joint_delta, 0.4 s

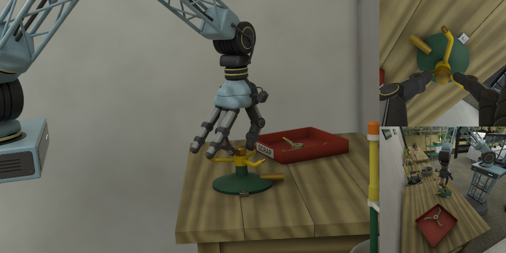R joints 51 49 64 110 -52 57 -166, 677 -55 110, 0 1 -100, -92 -39 -1, 39, tips 0 -32 176, 30 122 159, 0 30 178, -30 124 157. Torso joints 475. Camera 308 -1335 466, 18 96 -22, 98 -20 -8

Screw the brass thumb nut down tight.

R496495494501505495527474t500508500i500503497m500491500r500500500
